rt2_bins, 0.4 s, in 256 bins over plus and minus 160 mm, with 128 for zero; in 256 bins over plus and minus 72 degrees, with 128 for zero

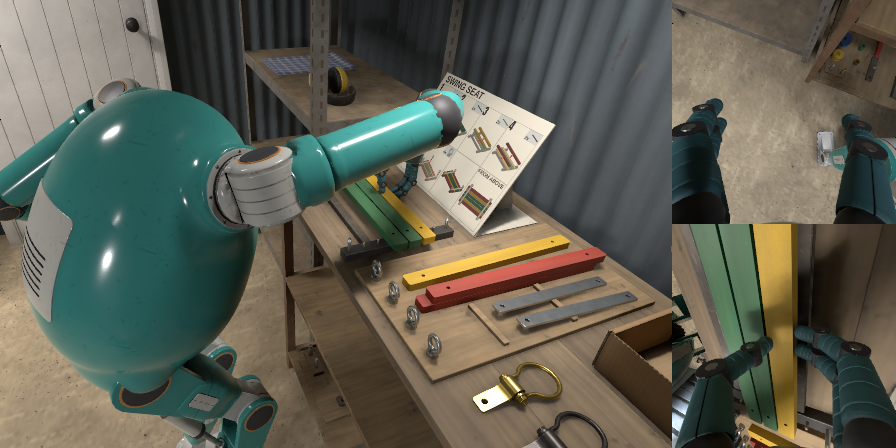R 545 -79 864, -35 13 -93, 88 -29 -37, 23, tips 0 -21 144, 12 19 145, -12 20 145. L 163 372 583, 51 0 -86, 0 -100 0, 126, tips 0 75 145, 12 -74 147, -12 -74 147. Base. Camera -251 -755 1441, 56 62 -55, 75 -66 3

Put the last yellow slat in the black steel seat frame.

0 128 123 161 129 127 122 206 128 128 128 128 129 128 128 129 128 128 128 128 128 128 128 0 128 128 128 128 128 128 128 128 128 128 128 128
